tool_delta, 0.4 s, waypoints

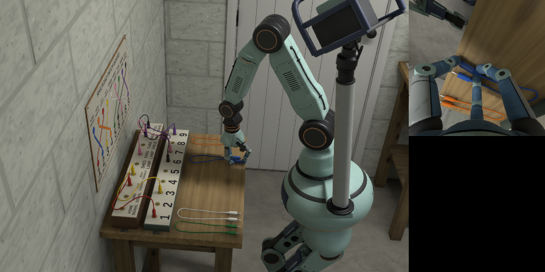R 134 1222 1575, 8 100 -2, -99 8 11, 21, tips 0 -42 147, 6 3 146, -6 4 146. Base. Camera 1239, 1 57 82, 100 -2 0

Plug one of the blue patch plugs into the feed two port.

R499498498558499501501t500498500i499500500m501500500 B500500500
